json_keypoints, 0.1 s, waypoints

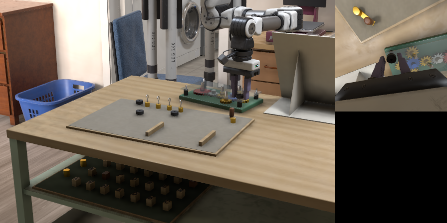R 772 -159 60, 0 0 -100, -86 -50 0, 34. Base. Camera 2338 -993 604, -89 33 -32, 35 94 -1
{"arm": {"points": [772.3, -159.6, 180.2, 795.5, -145.8, 60.1, 748.7, -173.1, 60.2]}, "base": [0.0, 0.0, 0.000]}

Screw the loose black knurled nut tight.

{"arm": {"points": [771.2, -160.3, 180.9, 794.5, -146.5, 61.0, 748.0, -173.1, 60.8]}, "base": [-0.1, 0.3, 0.000]}
